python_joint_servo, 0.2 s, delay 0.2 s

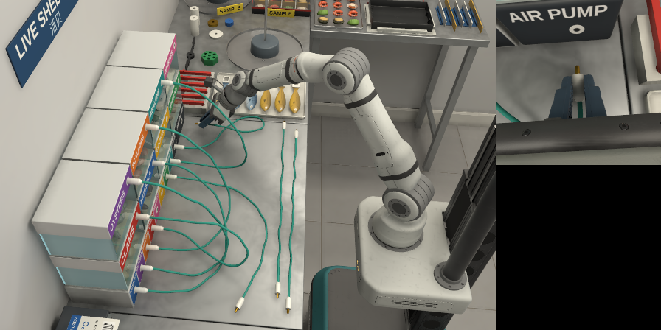R joints 31 33 93 49 26 -72, 691 -293 37, 64 1 -77, 2 -100 1, 13. Torso joints 377. Base. Camera 423 950 1181, 6 -68 -73, -99 -10 1
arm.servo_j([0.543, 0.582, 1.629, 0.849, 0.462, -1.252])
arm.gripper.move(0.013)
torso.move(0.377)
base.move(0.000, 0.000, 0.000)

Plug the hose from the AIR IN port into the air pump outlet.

arm.servo_j([0.534, 0.596, 1.614, 0.849, 0.452, -1.231])
arm.gripper.move(0.000)
